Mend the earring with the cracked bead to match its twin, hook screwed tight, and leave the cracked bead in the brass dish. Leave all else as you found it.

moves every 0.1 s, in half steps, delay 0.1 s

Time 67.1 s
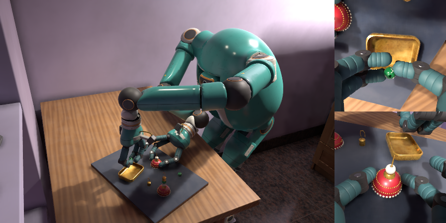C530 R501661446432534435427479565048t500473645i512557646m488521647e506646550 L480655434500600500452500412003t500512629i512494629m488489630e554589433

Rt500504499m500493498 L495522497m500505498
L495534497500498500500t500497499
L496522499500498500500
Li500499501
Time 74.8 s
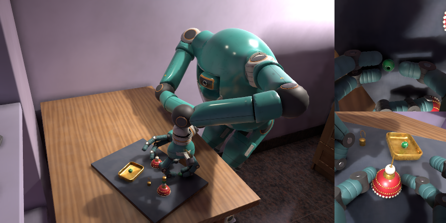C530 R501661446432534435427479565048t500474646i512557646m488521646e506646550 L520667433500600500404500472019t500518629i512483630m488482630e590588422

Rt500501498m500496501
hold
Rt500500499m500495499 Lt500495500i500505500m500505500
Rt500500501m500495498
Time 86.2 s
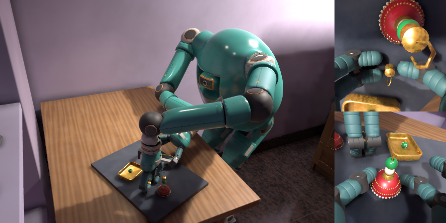C530 R501661446432534435427479565047t500474646i512557646m488519646e506646550 L496667420500600500463500407014t500516630i512484631m488485631e569594426

Li500505500m500505500
Rt500501500m500501501 Lt500500499i500501499m500502499
Lt500499497i500502498m500502498
Rm500501501 Lt500497497i500502498m500503498
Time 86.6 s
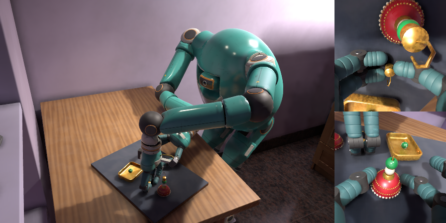C530 R501661446432534435427479565047t500474646i512557646m488520647e506646550 L496667420500600500463500407007t500513629i512489630m488488631e569594426

Rt500501500
Rm500498500 Lt500496499i500502500m500504499
Rm500497499 Li500502500
Rm500496499 L498498500m500505498
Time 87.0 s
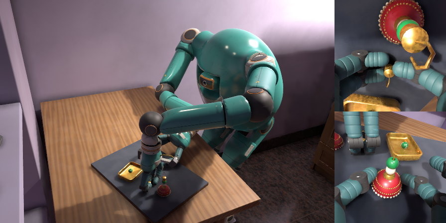C530 R501661446432534435427479565047t500475646i512557646m488520647e506646550 L496667420500600500463500407004t500511628i512491629m488488631e569594426

Rm500496498 L500488500i500502500
Rt500500499m500496498 L500474502t500496498m500506497
L501454504500498500500
L504440511500494500500
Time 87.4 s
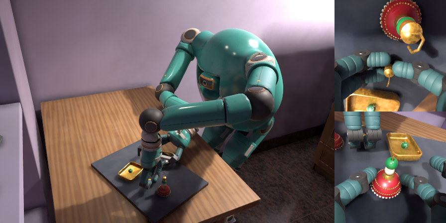C530 R501661446432534435427479565047t500474645i512557646m488519646e506646550 L496663420500600500463500407003t500511629i512493629m488488631e569593426

Rm500499499 L509434529502486500500
L513438551502476500500t500497499
L515458564500470500500
L516482570500468500500m500506498
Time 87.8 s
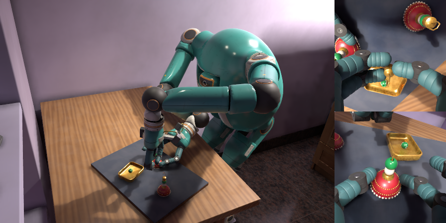C530 R501661446432534435427479565047t500474645i512557646m488519646e506646550 L498650428500600500476500403003t500511629i512493629m488488631e572587426

Rt500501501m500500501 L516496570502468500500i500499500
Rt500502501m500499501 L515504566502470500500m500505498
Rt500503501 L512516547502478500500t500498499
Rt500503501m500498501 L507524527502488500500i500499501
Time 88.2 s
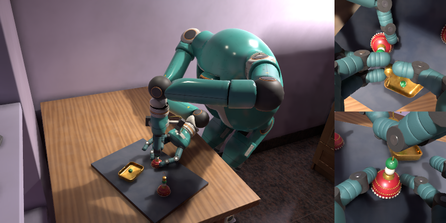C530 R501661446432534435427479565047t500474646i512557646m488520647e506646550 L501649443499600500498500400003t500511629i512492629m488489631e574585425

L502520512m500504498
Rt500501499 L500508502500498500500
hold
Lt500499499
